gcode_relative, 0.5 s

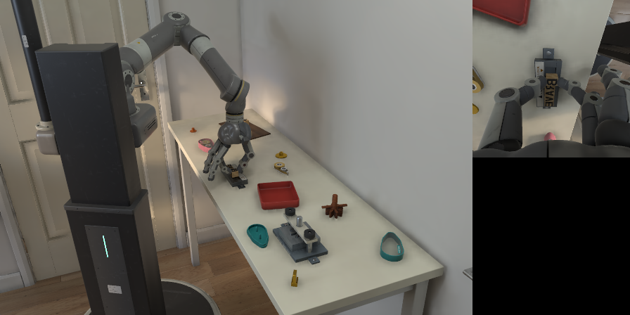R 165 -353 54, -3 4 -100, -50 87 5, 19, tips 0 -21 176, 30 94 176, 0 21 178, -30 95 176. Base. Camera -1171 -641 749, 88 19 -43, 18 -98 -5

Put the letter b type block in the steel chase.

G91 G1 X1.5 Y-1.9 Z-5.5 A0.0 B0.0 C-0.9 S4.0
